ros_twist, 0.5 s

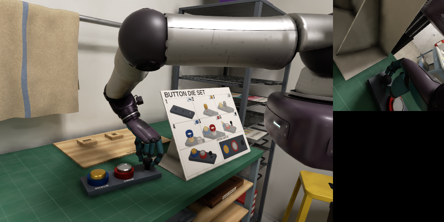R 457 -146 52, 0 0 -100, -99 16 0, 31, tips 14 25 124, 24 71 125, 6 70 125, -10 40 64, -21 39 57. Base. Camera 267 502 369, 21 -95 -22, -97 -23 7

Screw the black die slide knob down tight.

twist: {linear: {x: 0.000, y: 0.002, z: 0.002}, angular: {x: 0.00, y: 0.01, z: 1.54}}
gripper: {position: 0.024}
thumb: {thumb_x: 0.002, thumb_y: 0.005, thumb_z: 0.002}
index: {index_x: 0.001, index_y: -0.010, index_z: 0.000}
middle: {middle_x: 0.000, middle_y: -0.008, middle_z: 0.002}
ring: {ring_x: 0.000, ring_y: 0.002, ring_z: 0.004}
little: {little_x: -0.001, little_y: 0.000, little_z: 0.004}
cmd_vel: {linear: {x: 0.000, y: 0.000}, angular: {z: 0.000}}
